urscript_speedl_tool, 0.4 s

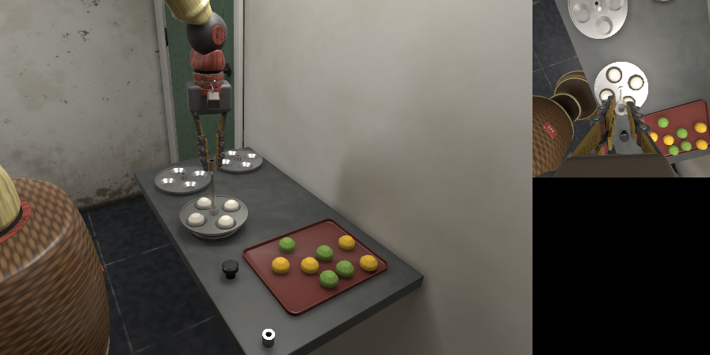R -115 369 747, 0 100 -1, 96 0 29, 19. Base. Camera 1323, 2 49 87, 100 -4 0

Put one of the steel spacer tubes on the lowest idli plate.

speedl(in_tool([0.003, 0.002, 0.177, 0.00, 0.00, 0.00]), a=5)
rq_move(236)
set_base([0.000, 0.000, 0.000])
